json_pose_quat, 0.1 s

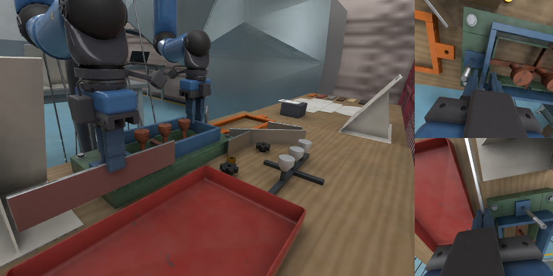R 446 -284 105, 0 1 -100, -100 8 0, 6. L 343 72 88, 0 0 -100, -8 -100 0, 28. Base. Camera 754 -464 279, -52 78 -36, 82 57 5
{"right": {"position": [0.446, -0.284, 0.105], "rotation": [0.001, -0.678, 0.735, 0.003], "gripper": 0.006}, "left": {"position": [0.343, 0.072, 0.088], "rotation": [0.001, -0.999, 0.042, 0.000], "gripper": 0.028}, "base": [0.000, 0.000, 0.000]}

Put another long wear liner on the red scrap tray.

{"right": {"position": [0.456, -0.314, 0.077], "rotation": [0.001, -0.677, 0.736, -0.001], "gripper": 0.000}, "left": {"position": [0.342, 0.072, 0.074], "rotation": [-0.001, -0.999, 0.042, -0.001]}}
